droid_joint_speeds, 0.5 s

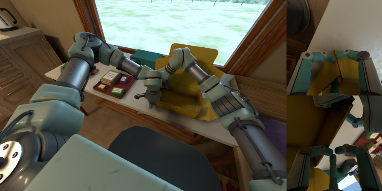R joints 75 -1 -63 66 -135 101 121, 565 141 88, 2 44 -90, 2 90 44, 8, tips 0 -12 129, 12 3 132, -12 3 132. L joints 101 30 -115 119 -128 80 132, 462 119 25, 21 -1 -98, 45 89 9, 7, tips 0 15 134, 6 -4 126, -12 -5 132. Torso joints 258. Base. Head 23 49. Camera 98 32 521, 61 26 -75, 39 -92 0

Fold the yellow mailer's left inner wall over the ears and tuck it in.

[-0.08, 0.02, -0.02, -0.01, -0.01, -0.07, -0.02, 1.00, 0.000, 0.012, -0.008, -0.021, -0.006, -0.018, 0.022, -0.007, -0.018, 0.00, 0.00, 0.00, -0.01, 0.01, -0.01, -0.01, 1.00, 0.000, 0.003, 0.002, 0.003, -0.003, 0.006, 0.000, -0.003, 0.002, 0.000, 0.000, 0.000, 0.000, 0.00, 0.00]
